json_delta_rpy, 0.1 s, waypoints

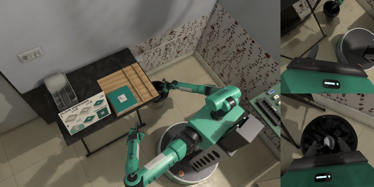R 635 -241 291, 52 28 -80, 45 -89 -2, 71. L 384 326 679, 26 -51 -82, -89 -45 1, 59. Base. Camera 67 758 2383, 28 -35 -89, -68 -73 6

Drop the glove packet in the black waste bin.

{"right": {"position": {"x": -12.8, "y": -9.5, "z": 63.1}, "rotation": {"roll": 0.1, "pitch": -0.1, "yaw": 0.0}, "grip": 0.69}, "left": {"position": {"x": -0.1, "y": 0.1, "z": 1.0}, "rotation": {"roll": 0.7, "pitch": 0.3, "yaw": 0.4}}, "base": {"forward": -0.2, "left": -0.6, "turn_left": 0.0}}
